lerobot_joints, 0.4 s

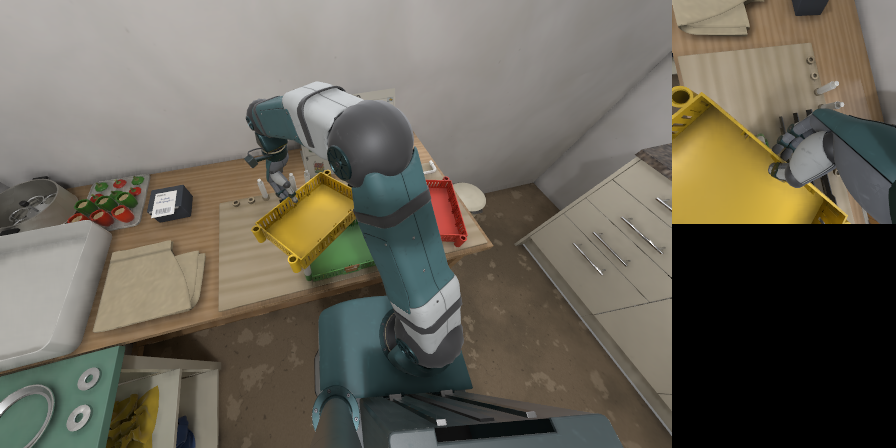R joints -34 31 87 69 -11, 448 272 224, -50 -48 -73, 50 53 -69, 13, tips 15 32 124, 24 59 125, 7 61 125. Torso joints 648. Base. Head -4 58. Camera 9 169 766, 53 -3 -84, -6 -100 0
{"j1.pos": -34.0, "j2.pos": 30.5, "j3.pos": 87.2, "j4.pos": 68.8, "j5.pos": -11.1, "grip.pos": 13, "thumb_x.pos": 15.1, "thumb_y.pos": 32.5, "thumb_z.pos": 123.8, "index_x.pos": 24.4, "index_y.pos": 59.0, "index_z.pos": 125.2, "middle_x.pos": 6.5, "middle_y.pos": 61.0, "middle_z.pos": 125.2, "t1.pos": 648.3, "forward.pos": 0.0, "left.pos": 0.0, "turn_left.pos": 0.0, "pan.pos": -3.6, "tilt.pos": 57.6}

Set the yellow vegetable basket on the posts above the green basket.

{"j1.pos": -25.1, "j2.pos": 23.9, "j3.pos": 96.5, "j4.pos": 63.7, "j5.pos": -2.8, "grip.pos": 0, "thumb_x.pos": 16.5, "thumb_y.pos": 43.8, "thumb_z.pos": 120.2, "index_x.pos": 23.6, "index_y.pos": 54.7, "index_z.pos": 123.9, "middle_x.pos": 5.9, "middle_y.pos": 52.2, "middle_z.pos": 121.4, "t1.pos": 648.3, "forward.pos": 0.1, "left.pos": 0.0, "turn_left.pos": 0.0, "pan.pos": -3.6, "tilt.pos": 57.6}
